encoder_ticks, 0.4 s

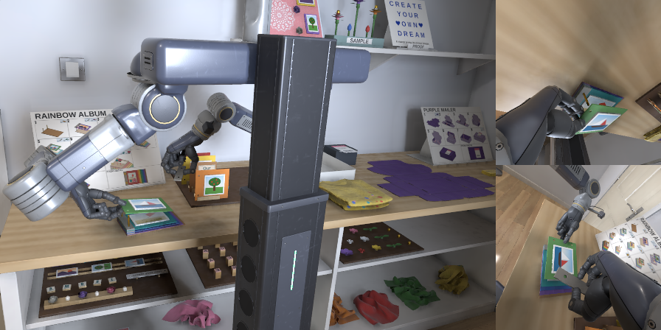R joints 18 54 -84 125 38 -85 37, 294 66 149, 0 0 -100, 53 85 0, 8, tips 18 30 107, 19 62 109, 6 44 65, -10 41 59, -22 41 53. L joints 84 56 -96 85 101 -97 73, 323 231 70, -38 -92 -10, -4 -9 100, 0, tips 14 -42 124, 23 -54 125, 6 -53 125, -10 -43 55, -22 -42 51. Torso joints 581. Base. Camera -763 532 556, 79 -53 -30, -54 -84 6
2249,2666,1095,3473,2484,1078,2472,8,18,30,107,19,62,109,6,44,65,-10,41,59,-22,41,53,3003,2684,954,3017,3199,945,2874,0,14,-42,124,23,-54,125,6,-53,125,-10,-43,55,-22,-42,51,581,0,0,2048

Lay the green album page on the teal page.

2250,2666,1094,3473,2483,1079,2471,0,18,31,105,19,57,106,6,44,65,-10,41,59,-21,40,53,3012,2661,937,2991,3187,965,2843,0,16,-59,117,22,-46,122,5,-45,121,-10,-43,56,-22,-42,51,582,0,0,2048
